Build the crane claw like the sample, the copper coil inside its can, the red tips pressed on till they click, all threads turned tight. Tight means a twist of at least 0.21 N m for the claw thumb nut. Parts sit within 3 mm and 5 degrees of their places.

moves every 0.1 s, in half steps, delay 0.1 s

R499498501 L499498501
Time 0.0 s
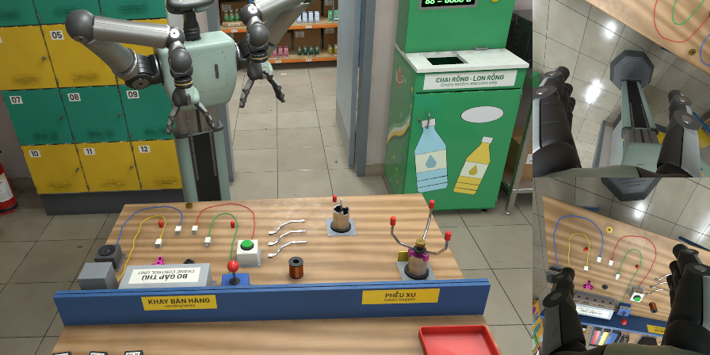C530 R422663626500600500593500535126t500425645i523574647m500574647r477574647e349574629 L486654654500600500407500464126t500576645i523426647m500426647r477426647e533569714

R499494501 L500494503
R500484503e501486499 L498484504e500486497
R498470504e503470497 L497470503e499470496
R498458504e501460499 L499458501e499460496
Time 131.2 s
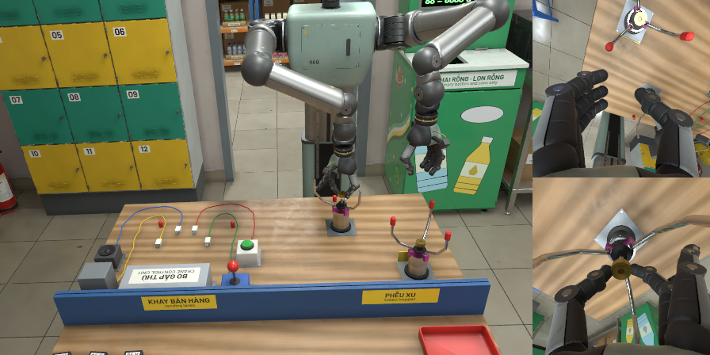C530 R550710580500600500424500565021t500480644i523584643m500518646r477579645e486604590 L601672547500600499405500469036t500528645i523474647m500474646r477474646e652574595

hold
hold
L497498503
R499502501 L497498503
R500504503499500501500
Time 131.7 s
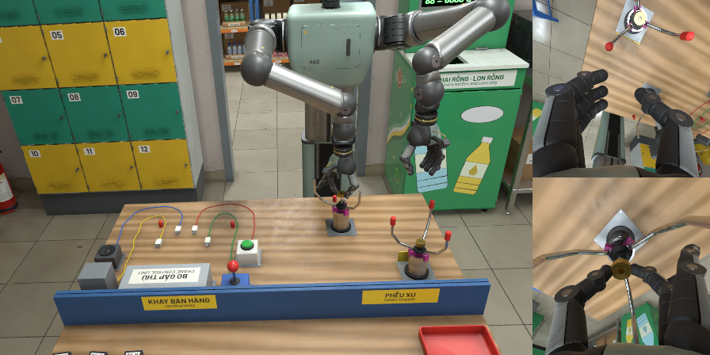C530 R549710580500600500424500565021t500480644i523584643m500518646r477579645e486604590 L600672547500600499405500469036t500528645i523474647m500474646r477474646e652574595

R500506503
R500508503499500501500
R499510501
R499508501
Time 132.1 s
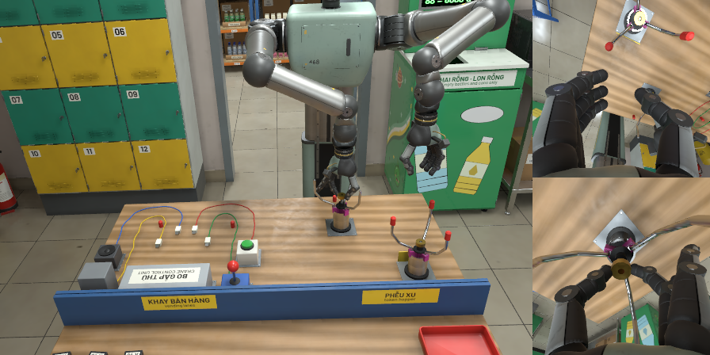C530 R550712580498600499424499565021t500480644i523584643m500518646r477579645e487605590 L600672547500600499405500469036t500528645i523474647m500474646r477474646e652574595

R497508503
R497508503
R497510503
R500508503
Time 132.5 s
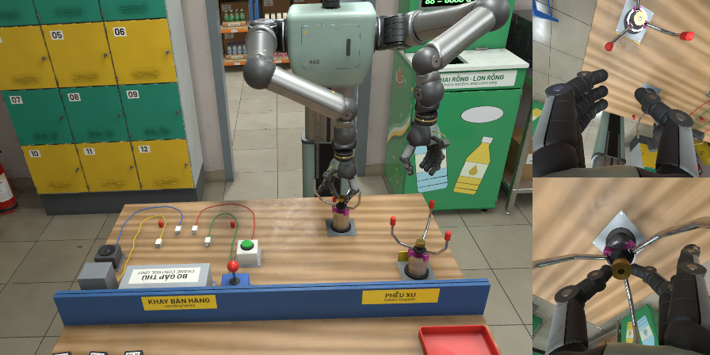C530 R550715580499600499424500565020t500480644i523584643m500518646r477579645e488607590 L600672547500600499405500469036t500528645i523474647m500474646r477474646e652574595

R500506503
hold
R497498503
hold
hold
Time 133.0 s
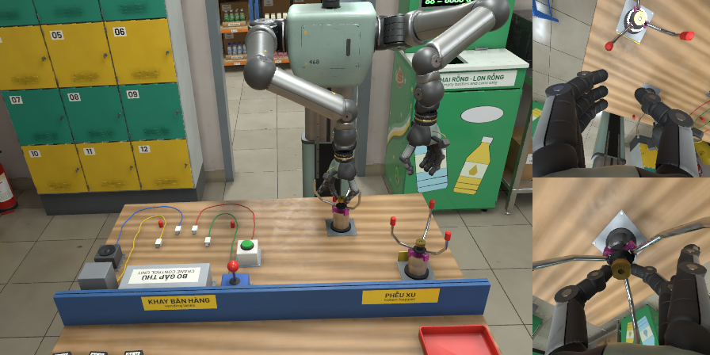C530 R550715580499600499424499565020t500480644i523584643m500518646r477579645e488607590 L600672547500600499405500469036t500528645i523474647m500474646r477474646e652574595

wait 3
R498498504t500510497i500503498m500485495r500499500
Rt500502499i500501500m500497499r500499500
R497496503t500499500m500501500r500501500
Rr500501500
L491494505500496500500
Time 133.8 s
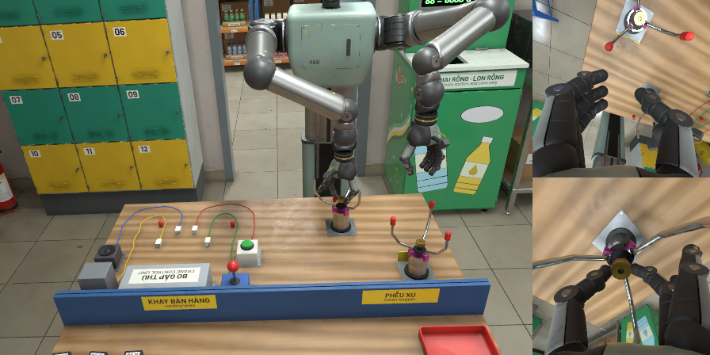C530 R550715580499600499424499565024t500478645i523584643m500520646r477579645e488607590 L600672547500600499405500469036t500528645i523474647m500474646r477474646e652574595

Rt500500499i500499501m500501500 L486490508500490500500
R499492501t500496500i500503498m500505500r500504498 L481492509501474501500
R499482501t500493500i500510494m500507500r500513493 L480496510503458503500
R500468503t500493500i500511492r500514492 L475500512503444503500
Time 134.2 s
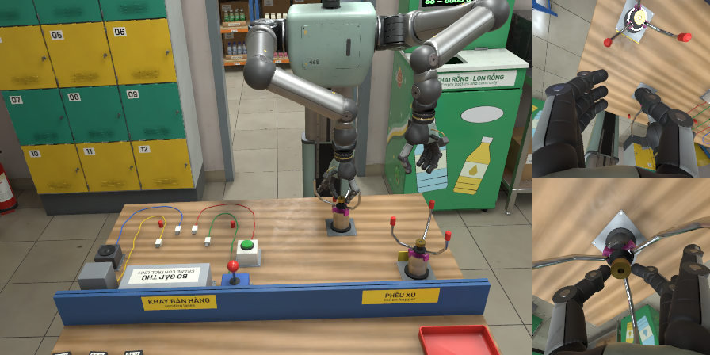C530 R550714580499600499424499565029t500476644i523585643m500522646r477581644e487606590 L598671548499600500411499455036t500528645i523474647m500474646r477474646e651575594

R500456503t500496500i500509494r500512492 L471502516503436503500
R497444503t500499500i500511491r500508494 L467504520503434503500
R497434503r500508493 L464504520503434503500
R499428501r500508494e497448503 L461504520504434502500e484506488
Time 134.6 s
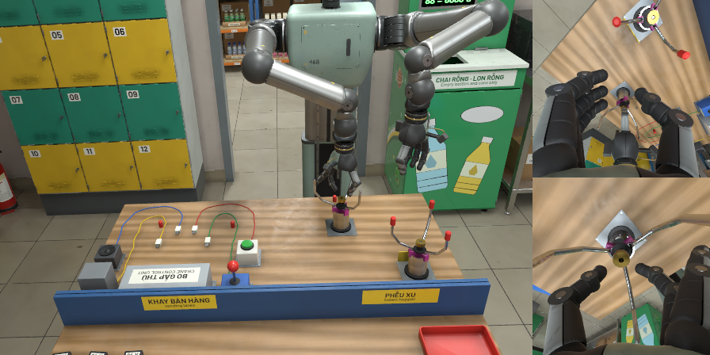C530 R550705580499600499424500565038t500471645i523594637m500527646r477594636e486601590 L592672550497600501437498423036t500528645i523474647m500474646r477474646e651577593

R493426501500502500500i500506495e498430507 L458506522504434502500e475492488
R469432496500508503500i500506495e478436509 L457508524504434502500e475496488
R441446492498516504500i500506495e454454512 L456510527506434500500e478510485
R414460487498522504500r500501499e438450519 L452510528506432500500e477516483
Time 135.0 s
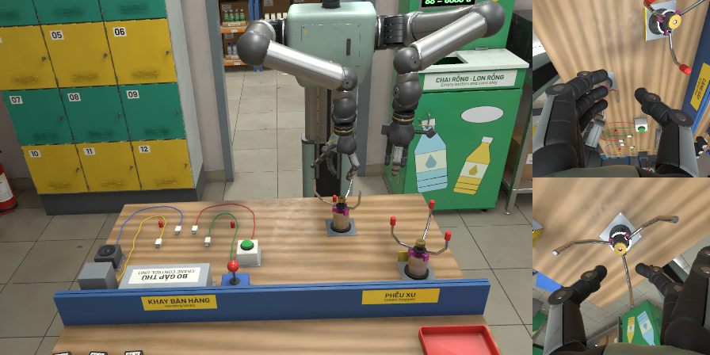C530 R546688579497600498427499568038t500471645i523600632m500527646r477602630e480585592 L582674555494600502489501401036t500528645i523474647m500474646r477474646e646578590

R399476482500526503500e428458523 L454510526504434499500
R390482478499526501500e418476526 L455510528504432499500
R389484477499524501500 L458512531504432499500
R389482477499524501500 L458512531504434499500e469510485
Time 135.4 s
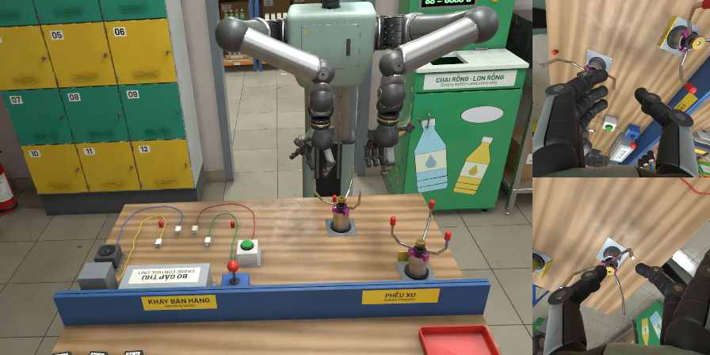C530 R523683575495600498441499581038t500471645i523602629m500527646r477603629e462578598 L572676561494600502539505408036t500528645i523474647m500474646r477474646e641582587

R391480476499522501500 L458512531504434499500e462498486
R389478474499522501500 L461512531503434497500e465502486
R389474471500522500500 L462514532503432497500e468512486
R392472471500522497500 L463514531504432499500
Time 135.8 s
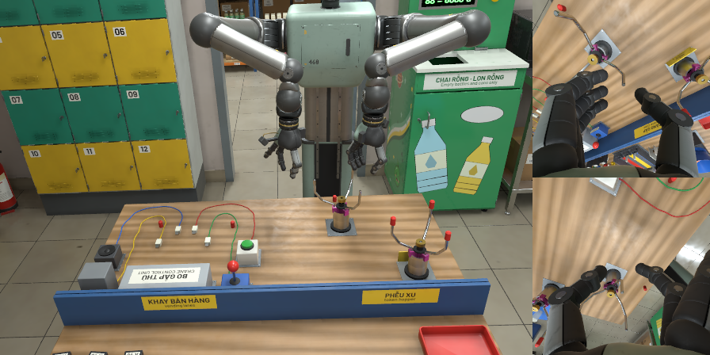C530 R499678569495600498456500590038t500471645i523603629m500527646r477603629e444576608 L563679567494600502578506438036t500528645i523474647m500474646r477474646e634582584

R395470472500524497500 L466514528503432497500e467510487
R409472475500524497500 L471512527502432496500e461496490
R426476479500522497500 L473514527502432496500e464502490
R452484487502516496500 L478514526503434497500e469516490
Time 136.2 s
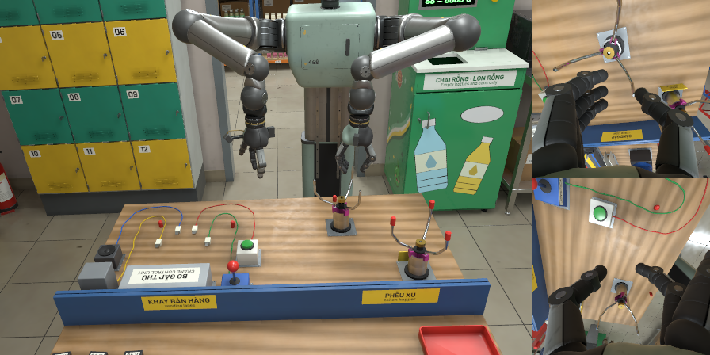C530 R477673563498600499473500596038t500471645i523603629m500527646r477603629e433576617 L556683573495600501599505485036t500528645i523474647m500474646r477474646e627583581

R472490490500512497500 L481516526502432496500e469516490
R489496497500506500500 L484516521502432496500e466504493
L487516518499434496500e468500494
L489516515499434496500e471510495
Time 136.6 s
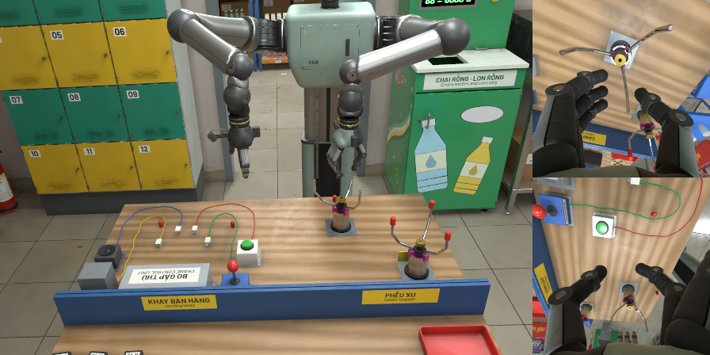C530 R471671561500600500480500598038t500471645i523603629m500527646r477603629e431576618 L551686578498600501593502536036t500528645i523474647m500474646r477474646e620585580

L492520515499438496500
L495536510499462499500
L498550504499484499500
L503544503
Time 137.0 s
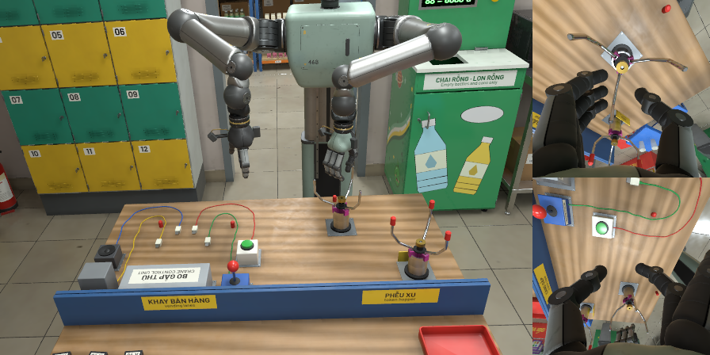C530 R472671561500600500480500598038t500471645i523603629m500527646r477603629e432576618 L549693580500600500574500567036t500528645i523474647m500474646r477474646e615591578

L503528503
hold
L503502503
hold
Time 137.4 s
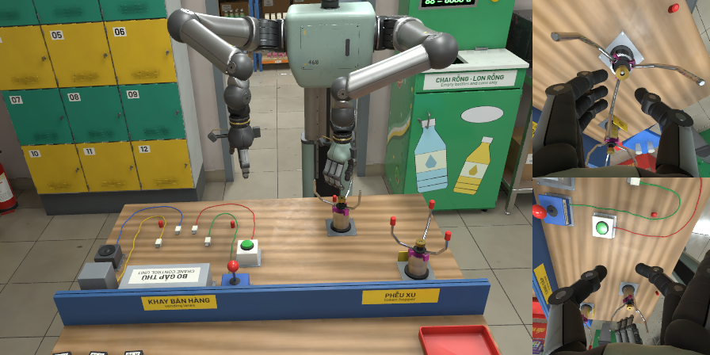C530 R472671561500600500480500598038t500471645i523603629m500527646r477603629e432576618 L549699580501600500574499568036t500528645i523474647m500474646r477474646e615594578

hold
R501498501
hold
R504498502 L504498502
R507498502
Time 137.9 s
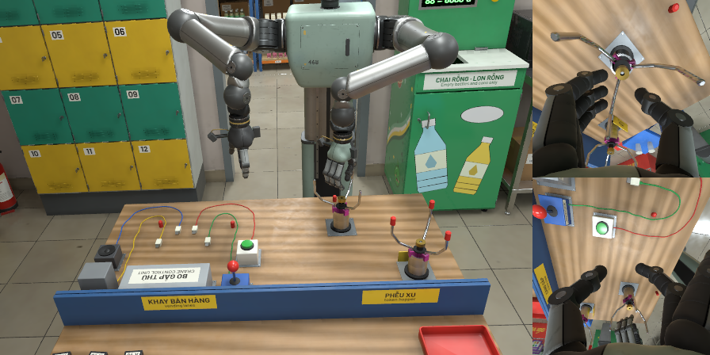C530 R472671561500600500480500598038t500471645i523603629m500527646r477603629e432576618 L549699580501600500574500568036t500528645i523474647m500474646r477474646e615594578

L504498502
hold
hold
hold
L503516503500500503500
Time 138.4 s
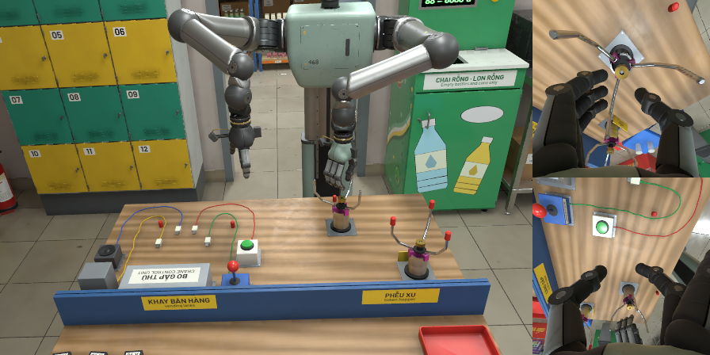C530 R472671561500600500480500598038t500471645i523603629m500527646r477603629e432576618 L550699580501600500574500568036t500528645i523474647m500474646r477474646e615594578

L504536504498500504500
L504548504496500504500
L501552504496500504500e500530497
L501548504497500506500e499528499
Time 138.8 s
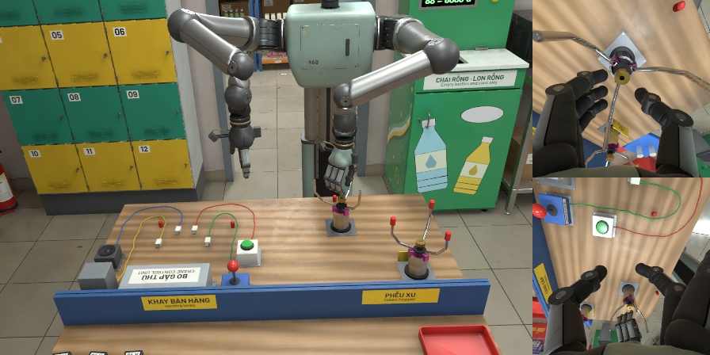C530 R472671561500600500480500598038t500471645i523603629m500527646r477603629e432576618 L550705580499600499574502568036t500528645i523474647m500474646r477474646e616599578

L501540504497500506500t500499500i500503499m500501500r500501500
L501524504t500495500i500506499m500504500r500504500
L503510503t500492500i500509499m500508500r500508500
L503504503t500490500i500504500m500510500r500510500
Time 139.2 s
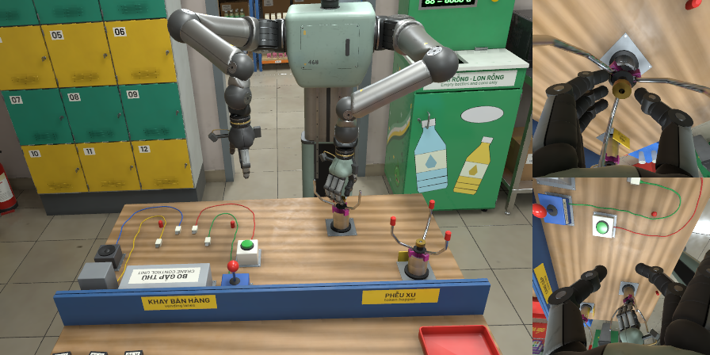C530 R472671561500600500480500598038t500471645i523603629m500527646r477603629e432576618 L550714581496600497573505568034t500527645i523476646m500475646r477475646e616604578

L503502503t500496500i500504500m500504500r500504500
L503502503t500501500i500504500m500499500r500504500
L503504503t500499500i500499500m500501500r500499500
L504506504t500492498i500501500m500505499r500503500
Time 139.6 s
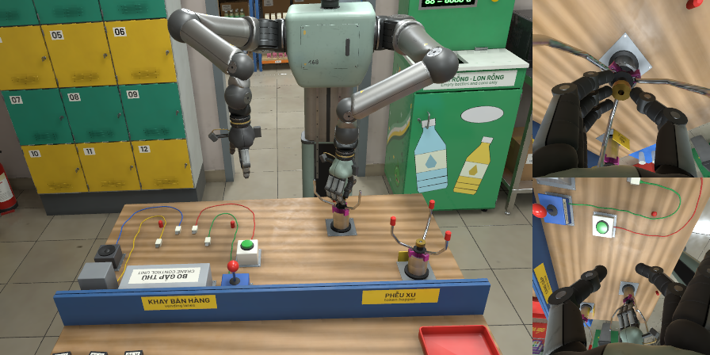C530 R472671561500600500480500598038t500471645i523603629m500527646r477603629e432576618 L550715581496600497573505568024t500522645i523483646m500479647r477483646e616605578

L504504504t500486495i500504499m500508498r500506498
L504502504t500483493i500507497m500511496r500508497
L504502504t500485494i500506498
Li500504499m500514496r500504499
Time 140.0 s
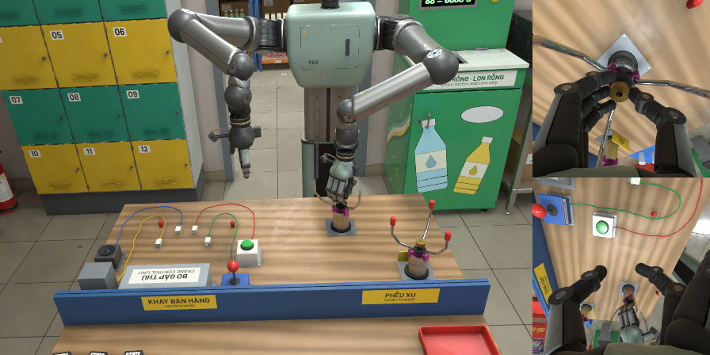C530 R472671561500600500480500598038t500471645i523603629m500527646r477603629e432576618 L550716582496600497574506568020t500517644i523487644m500478647r477489644e617605578

L501500501500508500500m500516496
L501500499500546500500
L503500497500586500500i500501500e493478498
L503500494500604500500
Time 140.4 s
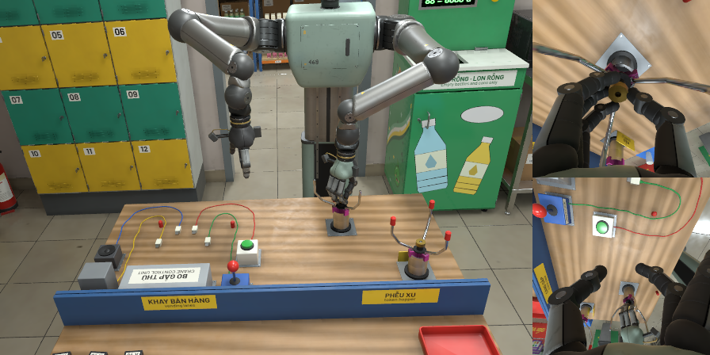C530 R472671561500600500480500598038t500471645i523603629m500527646r477603629e432576618 L551716581495600498587506549020t500516644i523490644m500478647r477492644e617603578

R501498501 L502500496500608500500e487472498
L502500496500608500500
L500502494500608500500
L500500494500608500500e483490499
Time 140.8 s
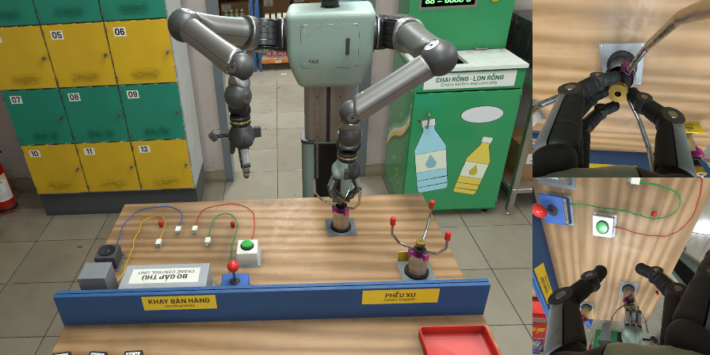C530 R472671561500600500480500598038t500471645i523603629m500527646r477603629e432576618 L551716581494600502595506469020t500516643i523490644m500478647r477492644e613597577

L499500496500606500500t500488496i500501500m500518495r500501500
L497500497500606500500
L496500496497606500500e470488500
L497500497497606500500
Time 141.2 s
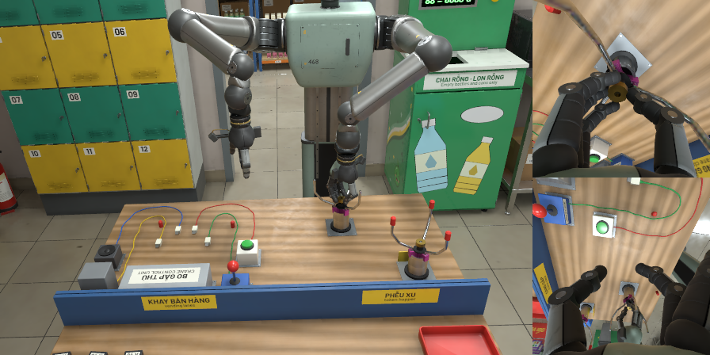C530 R472671561500600500480500598038t500471645i523603629m500527646r477603629e432576618 L550716580497600505543506410020t500515644i523491644m500477647r477492644e608595577

L496500498500608500500t500491496i500499500m500515496r500499500e473498500
L496500498500606500500t500492497e476500500
L496500501499608501500t500494498i500498501m500514496r500498501e479500501
L496500501499608501500e474498502
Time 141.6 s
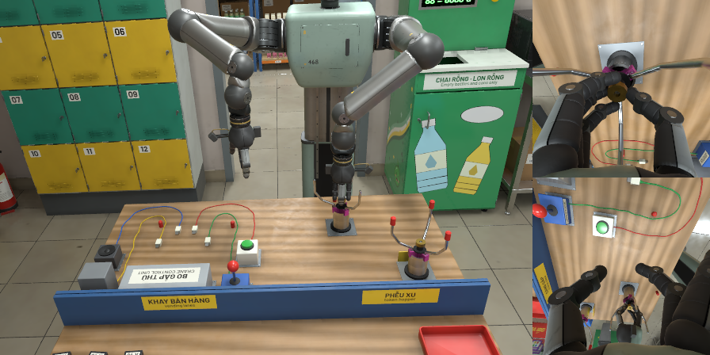C530 R472671561500600500480500598038t500471645i523603629m500527646r477603629e432576618 L549716580501600506465506407020t500515644i523490644m500476648r477492644e603593578

L497500503499610501500m500517495e477500502
L497500503499608501500t500495498i500499500m500515496e480498502
L498500504499606501500i500499500m500514496r500499500e490504501
L500500503499606501500t500496498
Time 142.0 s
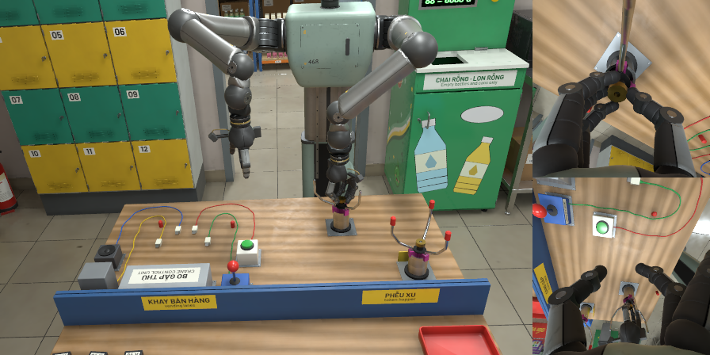C530 R472671561500600500480500598038t500471645i523603629m500527646r477603629e432576618 L548716581505600503407505463021t500515644i523489645m500477648r477491645e600593578

L501500504499602501500i500499500m500515496e497506500
L500500503499578501500t500494498m500517495e513520496
L501500501499550501500t500491497i500501500m500517495r500501500e516522496
L500500500499538501500t500490496i500502499m500518494r500502499
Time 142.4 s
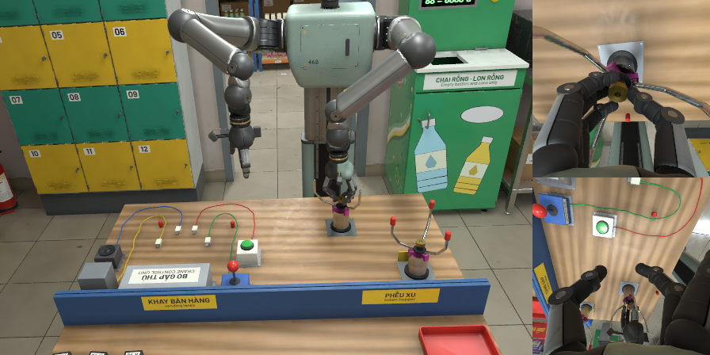C530 R472671561500600500480500598038t500471645i523603629m500527646r477603629e432576618 L548716581505600499404505527021t500516644i523488645m500477647r477490645e601595578

L499500501499536501500t500489496e507510499
L499500501500536500500i500502499e511516498
L501500501500540500500
L501500501499566501500t500490496e500494500
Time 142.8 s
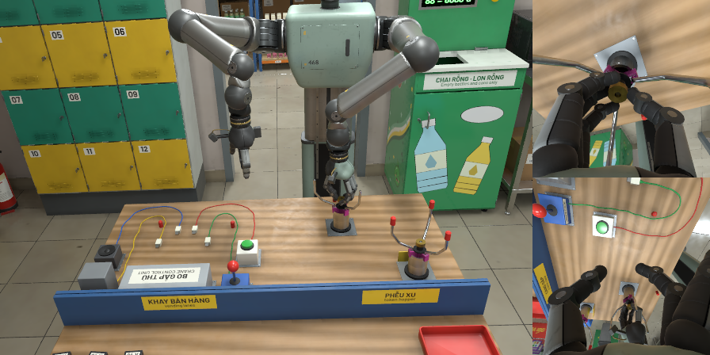C530 R472671561500600500480500598038t500471645i523603629m500527646r477603629e432576618 L549716582505600498415505553020t500516644i523490644m500478647r477492644e602596578

L503500503500592503500e513500499
L504500502501604501500
L504500502500598500500
L504500502499564501500
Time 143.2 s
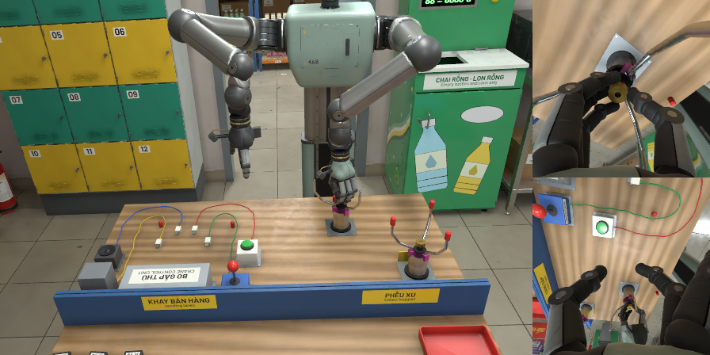C530 R472671561500600500480500598038t500471645i523603629m500527646r477603629e432576618 L549716582501600495467505594020t500516644i523490644m500478647r477492644e603593578

hold
L500500500
L500500500500500500500
hold
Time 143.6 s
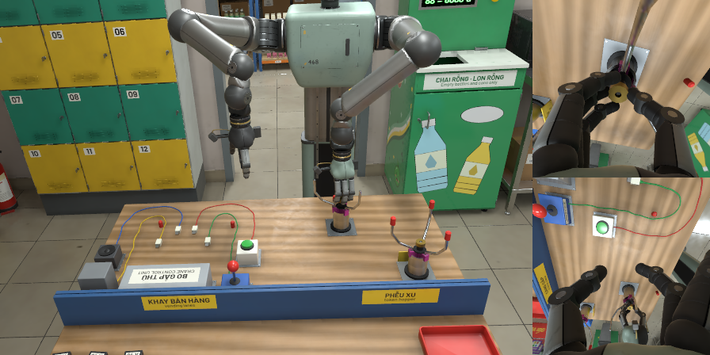C530 R472671561500600500480500598038t500471645i523603629m500527646r477603629e432576618 L549716582500600495486505599020t500516644i523490644m500478647r477492644e603592578

Lt500492497m500513496
L501500501500504500500t500497499m500505499
L504498502500508500500t500501500m500499500
L503496500500510500500i500499500r500499500
L504496499500502500500t500501500i500498500m500499500r500498500
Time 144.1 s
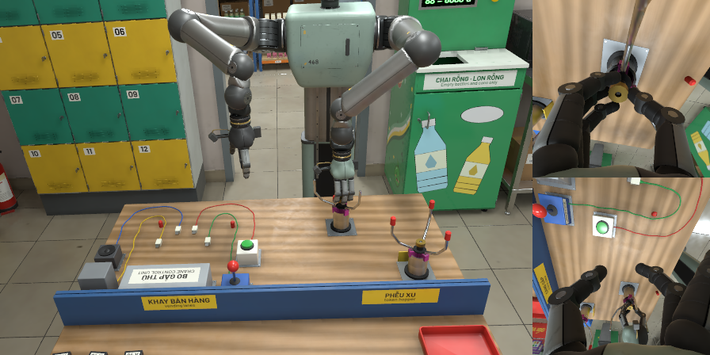C530 R472671560500600500480500598038t500471645i523603629m500527646r477603629e432576618 L550716582500600495490505599023t500517644i523490644m500477647r477492644e603592578

L503494497500458500500
L502492496500412500500t500502499i500496500m500497499r500496500
L500494497500390500500t500507499i500491501m500494499r500490501
L500496497499386501500t500509500i500488502m500494500r500487502
